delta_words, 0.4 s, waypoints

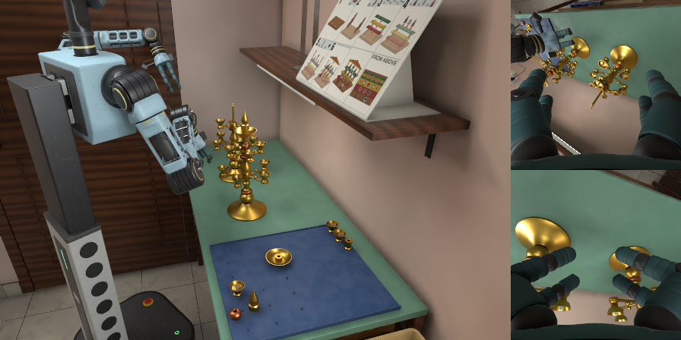R -211 614 1266, 25 95 17, -53 -1 85, 39, tips 19 -27 112, 19 27 112, -19 27 111, -19 -27 112. L -354 362 1528, 41 81 -43, -7 50 86, 112, tips 19 66 131, 19 -66 131, -19 -66 131, -19 66 131. Base. Camera 782, 0 45 89, 100 1 0

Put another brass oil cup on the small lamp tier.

R right 17 down 29 near 158 tipnear 9 cw 13 tipleft 17t500499500i500501500m500500500r500500500 L near 1 tipaway 0 B500500500
